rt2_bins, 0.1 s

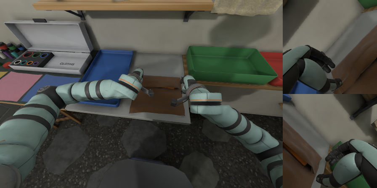R 530 -123 63, 38 0 -93, 93 1 38, 32, tips 13 17 105, 17 61 105, 4 62 106. L 553 83 57, 33 1 -94, -94 0 -33, 24, tips 13 -21 104, 18 -58 105, 3 -57 105. Base. Head 9 41. Camera 212 12 455, 54 11 -83, 14 -99 -4

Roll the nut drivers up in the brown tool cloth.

0 124 124 129 127 136 128 153 128 128 128 128 128 128 128 128 128 129 123 129 128 137 128 177 128 128 128 128 128 128 128 128 128 128 128 128 128 128
